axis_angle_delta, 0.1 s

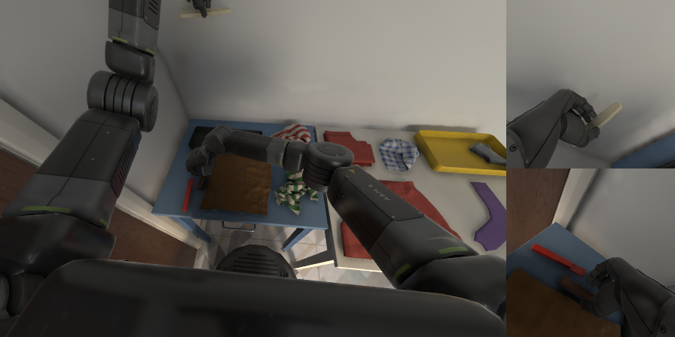R 413 242 804, 0 0 -100, 5 100 0, 31, tips 15 24 124, 21 70 125, 4 70 125, -12 71 122, -28 72 109. L 689 194 1231, 26 0 -97, -97 0 -26, 16, tips 15 -30 124, 21 -61 125, 4 -60 125, -13 -55 121, -28 -58 109. Base. Head 5 55. Camera 83 8 1376, 54 5 -84, 9 -100 0

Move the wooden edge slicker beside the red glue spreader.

right position: -0.1 0.0 -0.5; gripper: 3.1; thumb: 0.0 0.0 0.0; index: 0.0 0.0 0.0; middle: 0.0 0.0 0.0; ring: 0.0 0.0 0.0; little: 0.0 0.0 0.0
left position: 0.0 0.0 0.0; rotation: 1.00 -0.03 0.02 0.1; gripper: 0.1; thumb: 0.1 -1.4 -0.4; index: -0.1 0.7 -0.2; middle: 0.0 0.5 -0.2; ring: 0.0 0.1 0.0; little: 0.0 0.0 0.0
base: 0.0 0.0 0.0
